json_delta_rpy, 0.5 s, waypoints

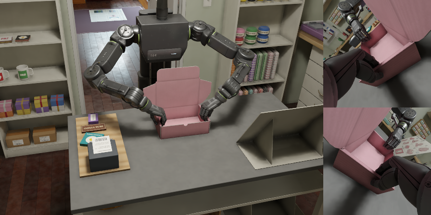R 523 -122 60, 1 10 -99, 7 99 10, 6, tips 13 29 104, 17 48 105, 4 49 105, -10 50 103, -24 51 92. L 523 118 60, 1 -10 -99, -6 99 -10, 6, tips 12 -29 104, 18 -48 105, 3 -49 106, -11 -50 102, -23 -52 92. Base. Camera 1842 -432 975, -83 20 -52, 23 97 1

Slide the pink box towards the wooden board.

{"right": {"position": {"x": -0.1, "y": -0.8, "z": -0.9}, "rotation": {"roll": 0.1, "pitch": 0.1, "yaw": -0.3}, "grip": 0.28, "thumb": {"thumb_x": -0.2, "thumb_y": -10.1, "thumb_z": 0.0}, "index": {"index_x": 0.0, "index_y": 11.4, "index_z": 0.2}, "middle": {"middle_x": 0.0, "middle_y": 10.3, "middle_z": 0.2}, "ring": {"ring_x": 0.0, "ring_y": 9.0, "ring_z": 0.0}, "little": {"little_x": 0.2, "little_y": 8.3, "little_z": 0.0}}, "left": {"position": {"x": 0.3, "y": 1.0, "z": -0.8}, "rotation": {"roll": 0.0, "pitch": 0.1, "yaw": 0.3}, "grip": 0.28, "thumb": {"thumb_x": -0.1, "thumb_y": 10.1, "thumb_z": 0.0}, "index": {"index_x": 0.0, "index_y": -10.2, "index_z": 0.0}, "middle": {"middle_x": 0.0, "middle_y": -11.5, "middle_z": -0.3}, "ring": {"ring_x": 0.0, "ring_y": -9.1, "ring_z": 0.0}, "little": {"little_x": -0.3, "little_y": -9.3, "little_z": 0.0}}, "base": {"forward": 0.0, "left": -0.2, "turn_left": 0.0}}
